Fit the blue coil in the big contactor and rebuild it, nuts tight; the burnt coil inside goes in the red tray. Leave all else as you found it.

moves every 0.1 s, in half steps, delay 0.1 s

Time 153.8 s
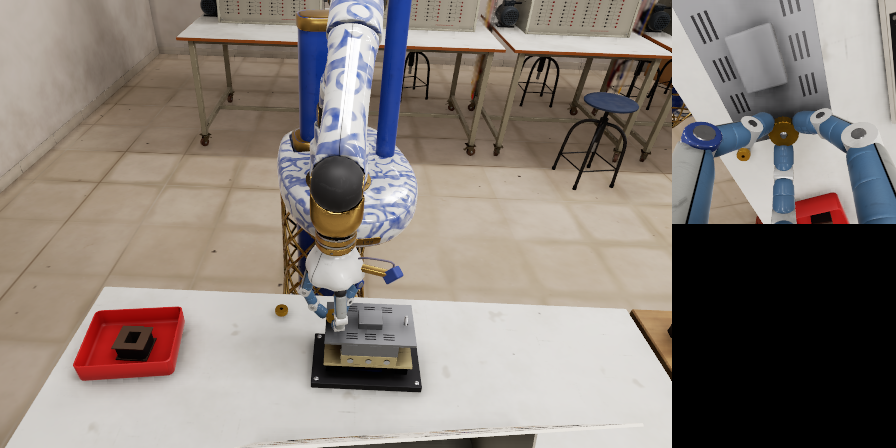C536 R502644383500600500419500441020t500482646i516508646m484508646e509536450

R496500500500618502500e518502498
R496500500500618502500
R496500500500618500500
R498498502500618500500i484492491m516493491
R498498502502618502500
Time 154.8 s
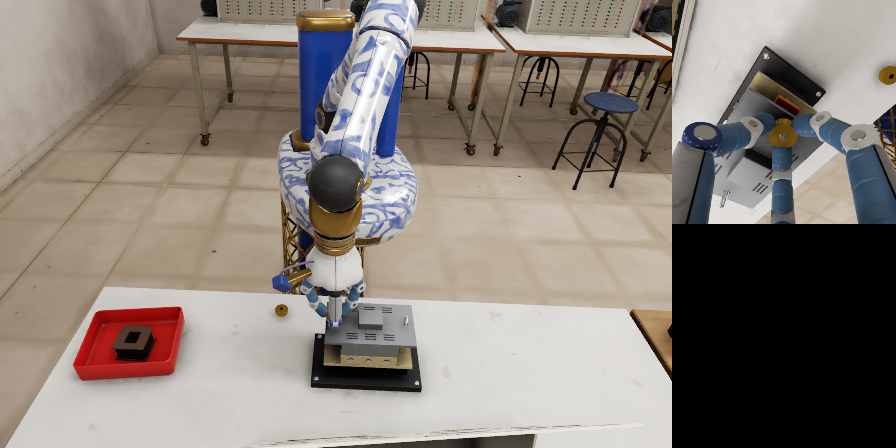C536 R502644383501600500512500599020t500483646i514509646m483509646e525540449

Rt500499500i501500500m500499500
Rt500498500m499500500e514508498
R496500500502490500500t500498500i501500500m499500500
R500502500502450500500t500497500i502501500m499500499
R500502500500406500500t500494500i506503500m496502499
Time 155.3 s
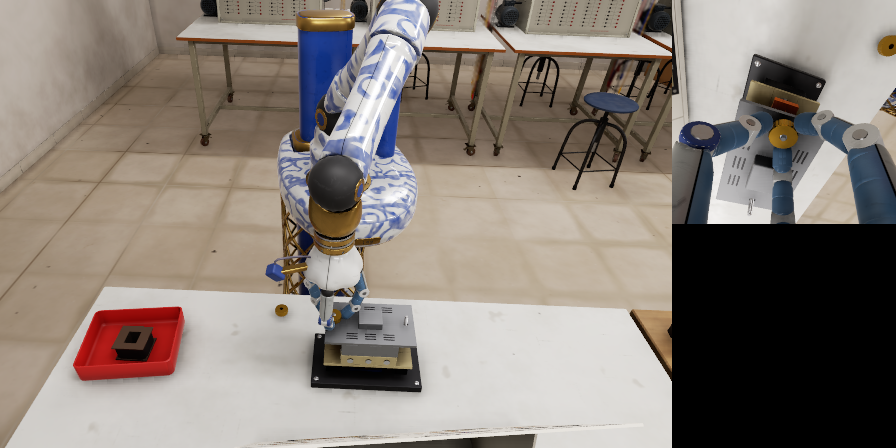C536 R502644383500600500507500600025t500480646i516510646m479510647e527541448

R500500502500384498500t500494500i507504500m495504499
R500498502500382498500t500495500i506503500m496505500
R500500500500382498500m499502500
R500500500500382498500
R500500500500382498500
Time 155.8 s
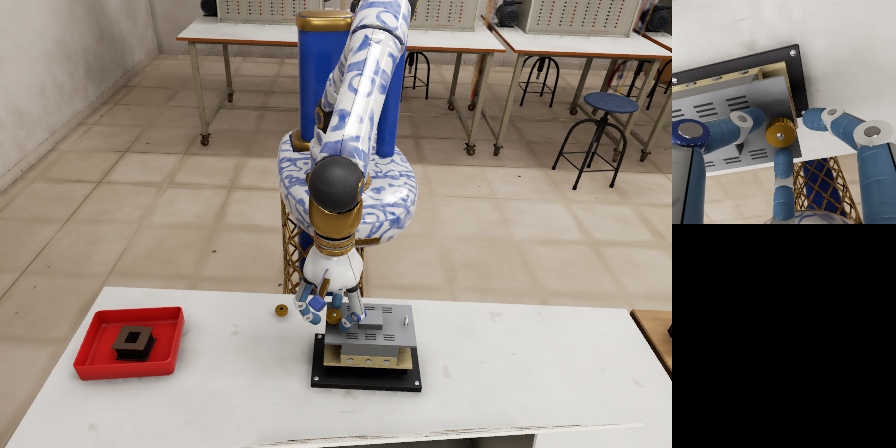C536 R502644383500600500420500560039t500473646i523514646m475514646e520538449

R500498500498382498500i501500500
R500498500498382498500
R502500500500382498500
R502500500500382498500
R500500500500384498500
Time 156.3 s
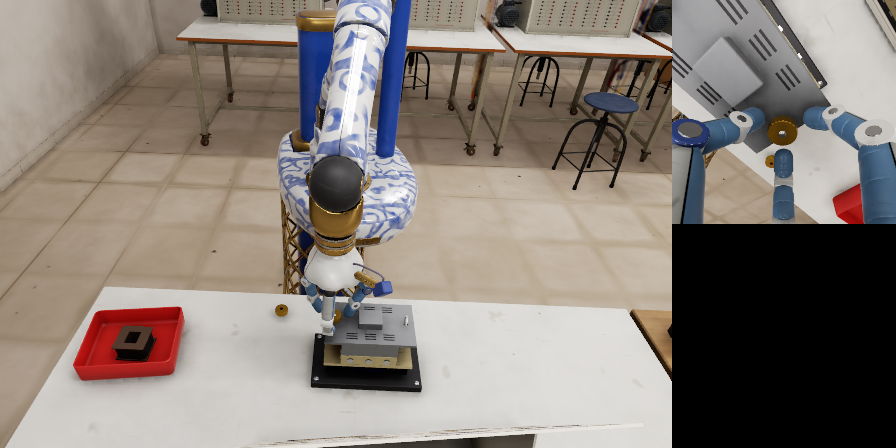C536 R502644383500600500411500454039t500473646i524514646m476514646e512537450

R500500500500382498500
R500500500500380500500
R500498500500382500500
R500498500500382498500
R500500500500382498500
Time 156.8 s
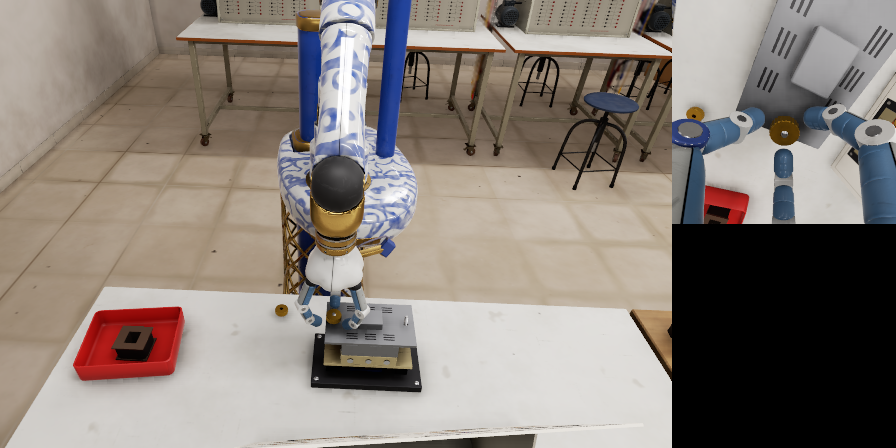C536 R502644383500600500502500400039t500473646i524514646m476514646e505536450

R500500500500384498500
R500500500500382498500
R500500500500382498500
R500500500498382498500
R500500500498384498500
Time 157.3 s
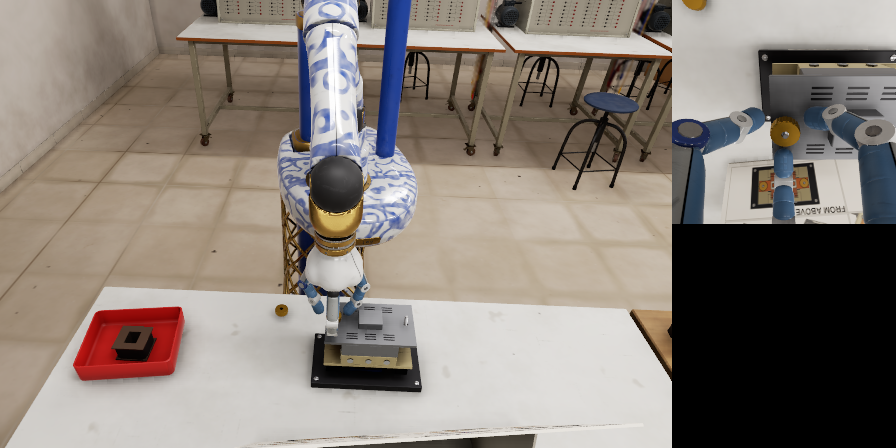C536 R502644383501600500595499468039t500473646i524514646m476514646e497536450

R500500500500384500500
R500498500500382500500
R500498500498382498500
R500500502498382498500t500502500i498499500m502499500
R500500502500382498500t500504500i496498500m504498500
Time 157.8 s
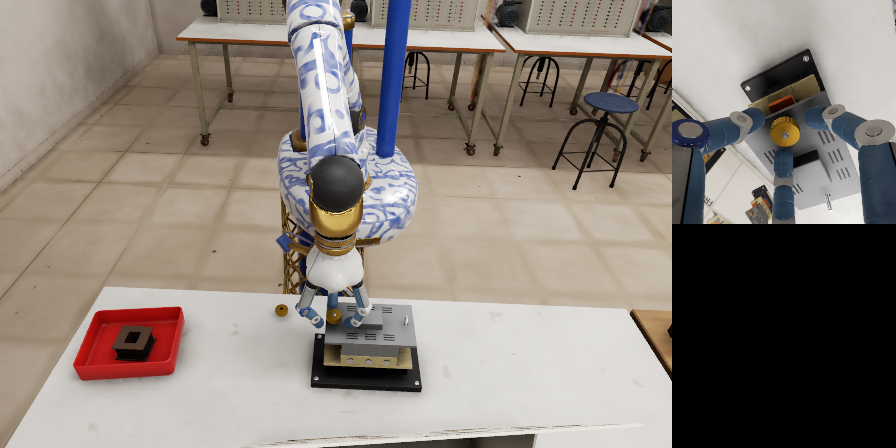C536 R502644383500600500571500571038t500473646i524513646m476513646e489538450

R502500500500382500500
R500500498498382498500t500504500i496498500m504498500
R500500500498390498500t500504500i496498500m504498500
R500498500498432500500t500504500i496498500e470510500
R500498500500476500500t500504500i496498500m504498500
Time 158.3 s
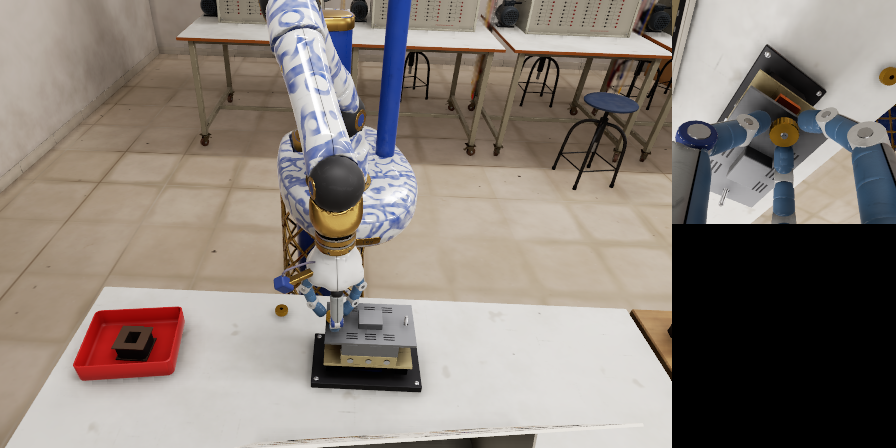C536 R502644383500600500485500599026t500479646i518511646m481511646e482540450

R500500500t500504500i496498500m504498500
Rt500499500i499499500m501500500
R500500500500510500500t500504498i493495497m507496497
R500500500500552500500t500509496i488492493m512493494
R500500500500594500500
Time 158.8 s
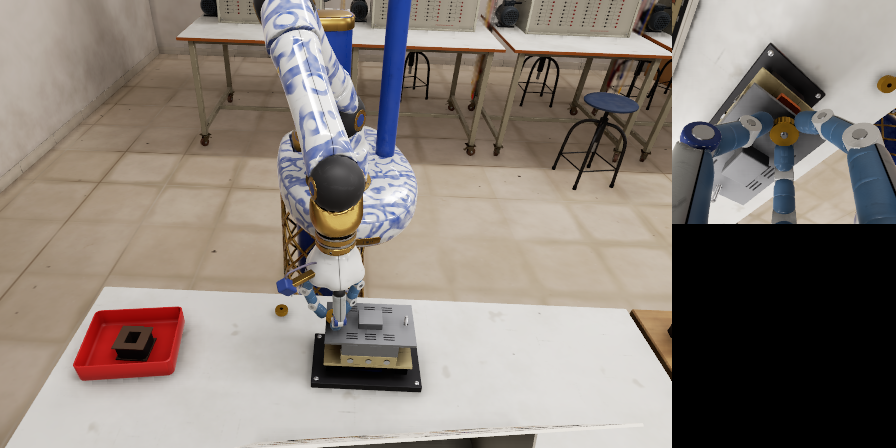C536 R502644383500600500497500600021t500482646i516509647m484510646e481540450

R500500500500614502500t500509496i487494493m512492493
R500500500502620502500t500510495i485493492m513491492
R500500500502620500500t500512494i484492491m514490491
R500500500500618500500i483492490m515491491
R500500500500616502500
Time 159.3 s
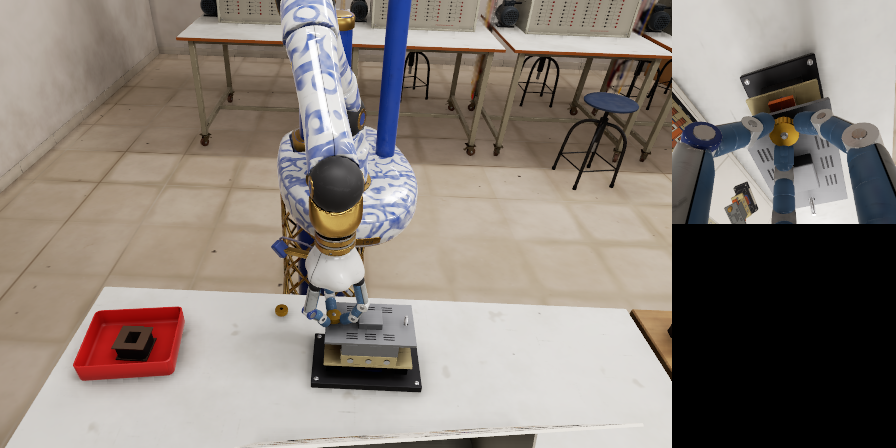C536 R502644383501600500582499558020t500482646i516509646m484509646e488538450

R500500500502618502500
R500500500502618500500
R498500500502618500500
R498500500502618502500
R498500500502618502500
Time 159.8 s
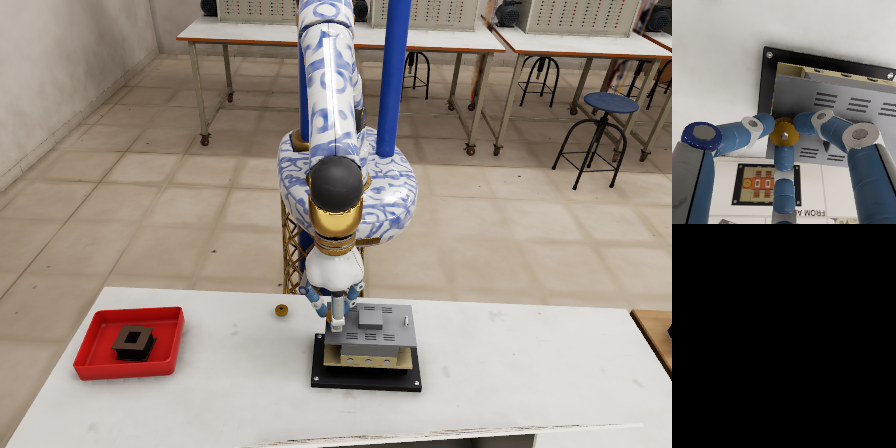C536 R502644383501600500588499452020t500483645i516509646m484509646e496536450

R498500500500618502500
R498500500500620502500
R498500500500620502500
R498500500502618500500
R498500500500618500500m514490492
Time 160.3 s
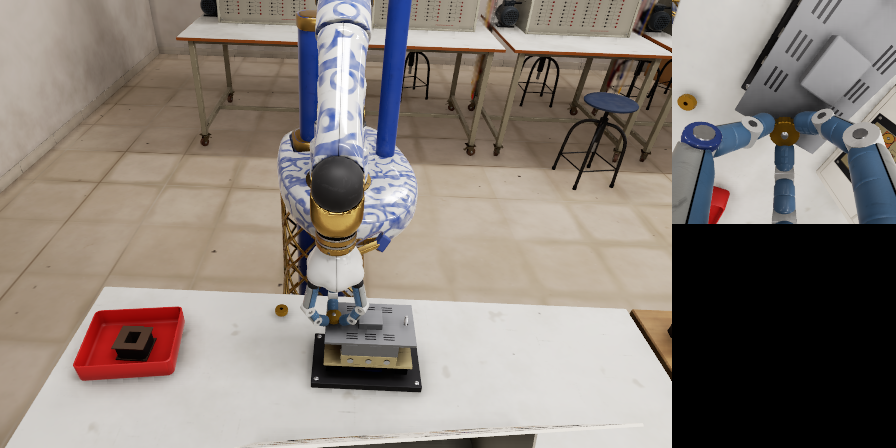C536 R502644383500600500495500400020t500482646i516509646m485509645e504536450

R498500500500618502500
R496500500502618502500
R496500500502618502500
R496500500500620502500
R498500500500618502500
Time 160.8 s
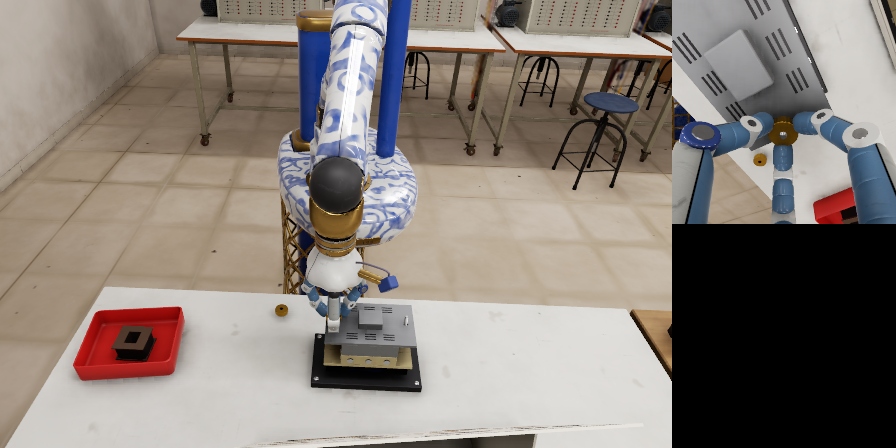C536 R502644383501600500408501461020t500481646i516508645m484508645e511536450

R498500500500618502500
R498500500500618502500t500514494i484493492
R496498502500618502500
R496498502500618502500
R496500500500618502500
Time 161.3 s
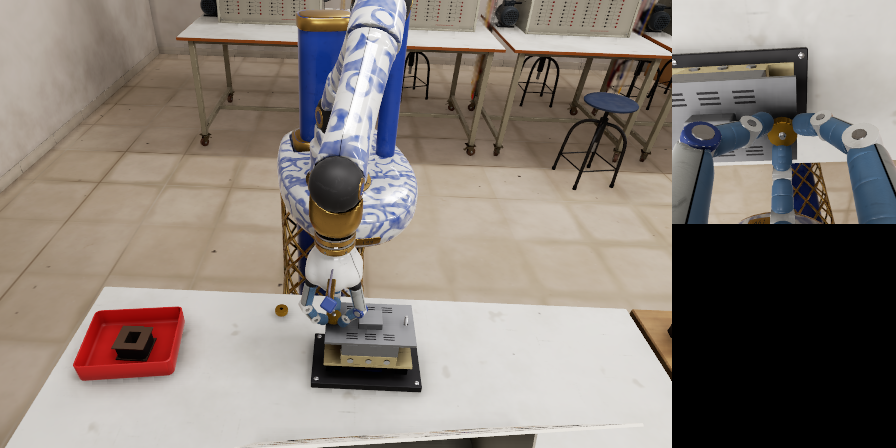C536 R502644383501600500424501565020t500481646i514508645m483507646e518538449

R496500500500618502500i486492492m516493491
R498500500502618502500e526510496
R498500502502610502500t500510496i490493495m514494494e532512496
R496500500500568502500t500503498i496497498m505497498e532512496
R498498500500524500500t500499500i500500499m500499500
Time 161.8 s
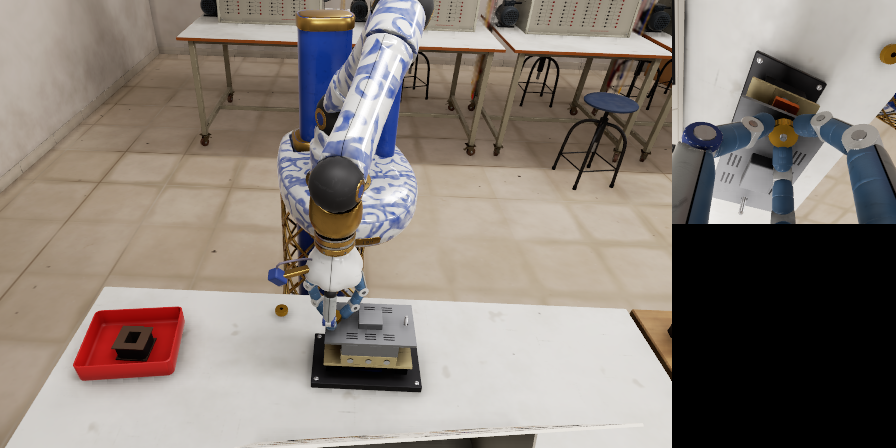C536 R502644383500600500518500598020t500482646i514510646m482509646e526540448

Rt500498500i501500499m499499499e514508498
R496500500500490500500t500498500i501501499m498500499
R500500500500448500500t500497500i502501500m499500499
R500500500500406500500t500494500i506503501m497502500
R498500500500386500500t500494500i507503501m496504500
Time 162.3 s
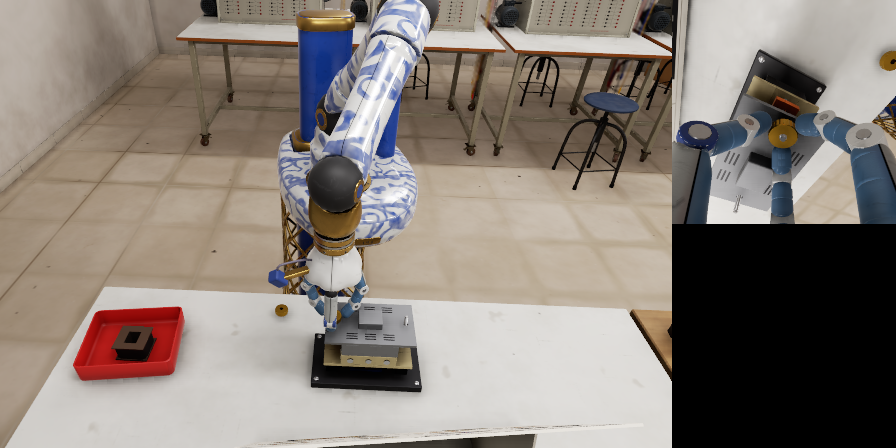C536 R502644383501600500486500599029t500478646i517511645m478510646e527541448

R500500502500382500500
R502500500500380498500t500497501i504501501m499502501
R500500500500382498500
R500500500500382498500
R500498502500382498500
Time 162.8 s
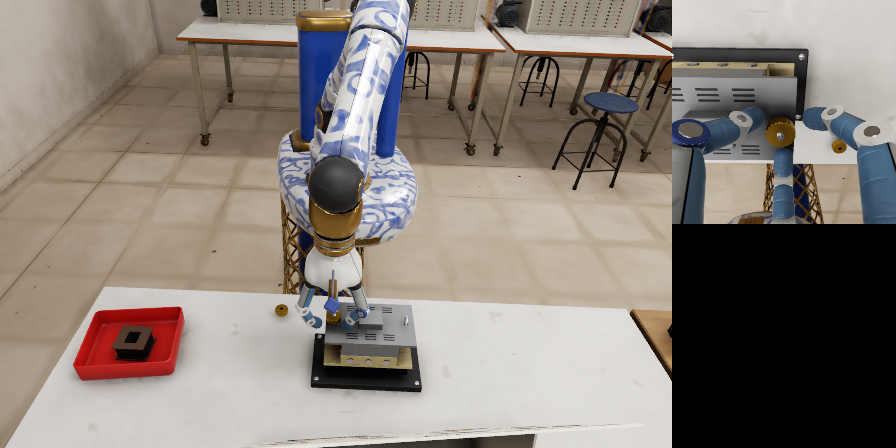C536 R502644383500600500409500541039t500472647i523513647m476513647e520538449

R500498500500382498500
R500500500500382498500
R500500500500384498500
R500500500500384498500
R502500500500382498500
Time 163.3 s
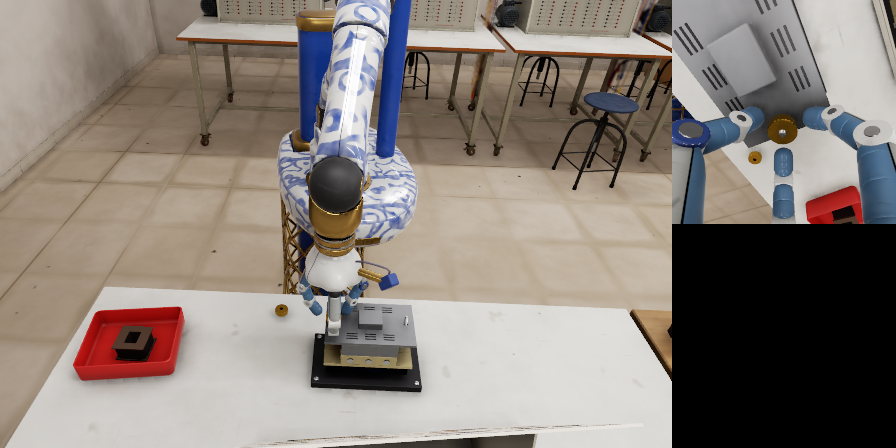C536 R502644383500600500423500436039t500472647i523513647m476513647e512537450

R502498500500382498500
R500498500500382498500
R500500500500382498500
R500500500500384498500
R500500500500382498500
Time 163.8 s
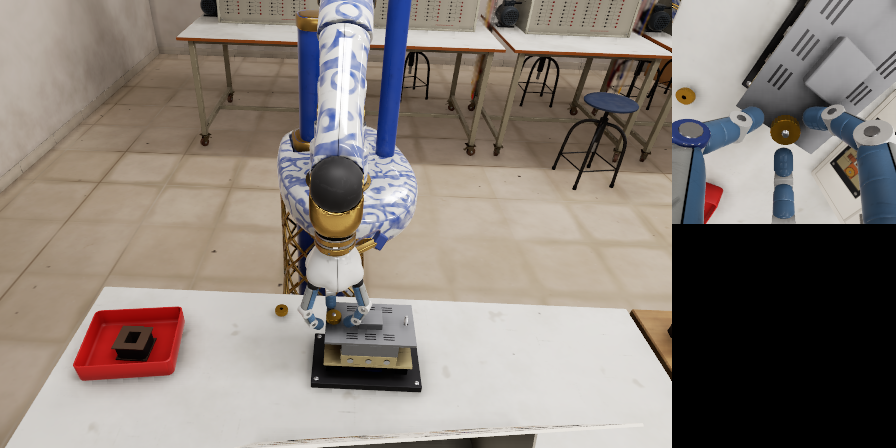C536 R502644383500600500524500403039t500472647i523513647m476513647e505536450

R500500500500382498500
R500500500498382498500
R502500500498382498500
R500498500500382498500
R500498500500382500500
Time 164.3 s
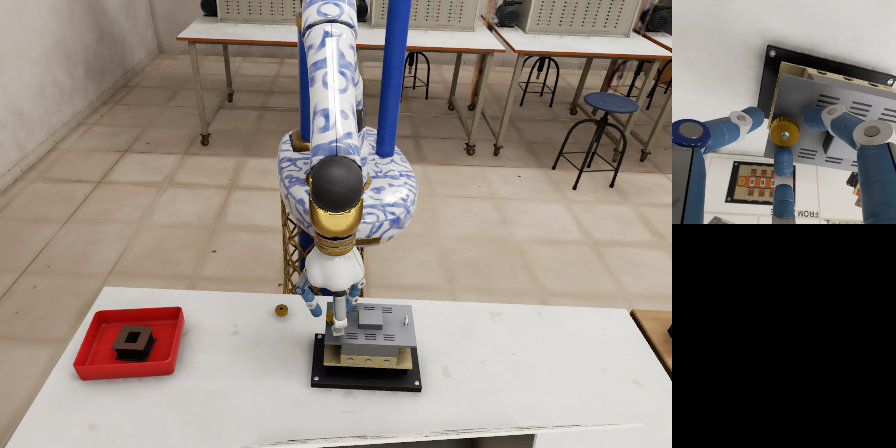C536 R502644383501600500599499490039t500472647i523513647m476513647e496536450

R500500500498382500500
R502500502500382498500
R500498500500382498500t500504500i497499500m504498500
R500500500498384498500t500506500i495497500m505497500
R500500500498384498500t500506500m506497500
